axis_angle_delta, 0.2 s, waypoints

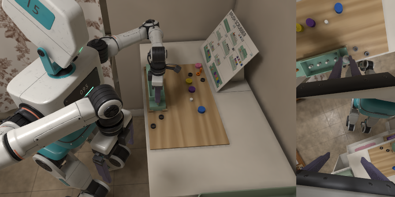R 400 -184 284, 0 0 -100, 0 100 0, 128. L 338 263 92, 0 0 -100, 35 -94 0, 27. Base. Camera 641 -457 926, -30 61 -73, 91 42 -2

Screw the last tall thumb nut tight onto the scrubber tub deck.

right position: 0.0 0.0 0.0
left position: 0.0 0.1 0.0; rotation: 0.00 0.00 -1.00 26.0; gripper: 0.0
base: 0.0 0.0 0.0
